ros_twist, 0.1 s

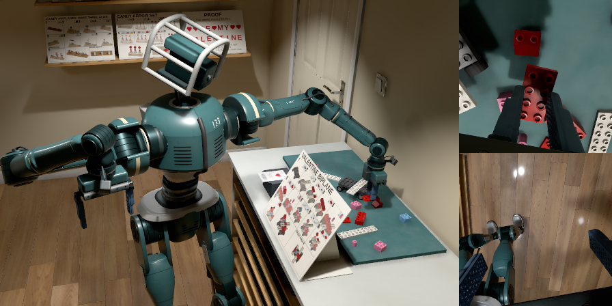R 330 -380 417, 0 0 -100, -2 -100 0, 110. L 255 695 87, 1 0 -100, 93 -37 1, 25. Base. Camera 1366 -686 1136, -75 48 -46, 53 85 1

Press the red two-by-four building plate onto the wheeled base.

right_twist: {linear: {x: 0.000, y: 0.000, z: 0.000}, angular: {x: 0.00, y: 0.00, z: 0.00}}
right_gripper: {position: 0.110}
left_twist: {linear: {x: -0.239, y: 0.062, z: 0.020}, angular: {x: 0.01, y: -0.02, z: -1.33}}
left_gripper: {position: 0.015}
cmd_vel: {linear: {x: 0.000, y: 0.000}, angular: {z: 0.00}}
